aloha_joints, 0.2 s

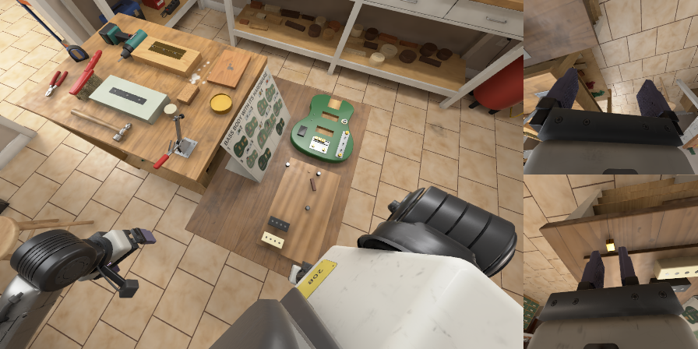R joints -23 26 -72 131 -15 -99 132, 13 -60 65, 1 0 -100, 88 48 0, 26. L joints 62 56 -67 128 78 -99 68, 399 241 315, 0 0 -100, 0 100 0, 94. Torso joints 415. Base. Camera 201 -35 807, 26 -23 -94, -66 -75 0
[1.083, 0.975, -1.169, 2.239, 1.353, -1.726, 1.193, 1.00, -0.403, 0.453, -1.249, 2.281, -0.257, -1.729, 2.303, 0.27, 0.415, 0.000, 0.000, 0.000]

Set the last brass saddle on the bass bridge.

[1.083, 0.976, -1.169, 2.240, 1.353, -1.726, 1.193, 1.00, -0.410, 0.447, -1.248, 2.242, -0.263, -1.690, 2.320, 0.27, 0.415, 0.000, 0.000, 0.000]
